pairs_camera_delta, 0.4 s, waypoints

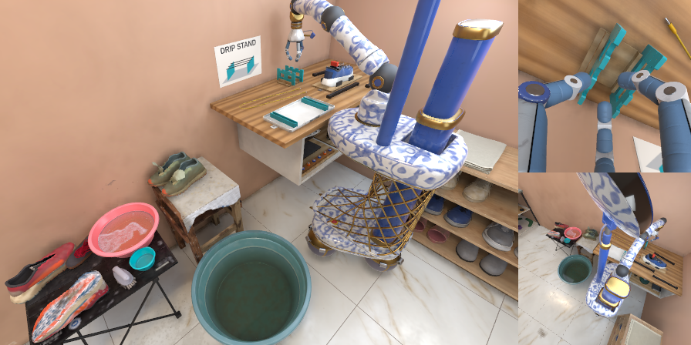R 207 -658 1426, 5 77 64, -74 46 -49, 34, tips 0 -25 147, 22 12 147, -22 12 147. Base. Camera 1409, -5 -76 -64

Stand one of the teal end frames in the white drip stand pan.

position x=-2 y=+38 z=+45 rotation rx=+0.8 ry=-0.7 rz=+0.1 thumb thumb_x=+0 thumb_y=+2 thumb_z=+0 index index_x=-2 index_y=-1 index_z=+0 middle middle_x=+1 middle_y=-1 middle_z=+0
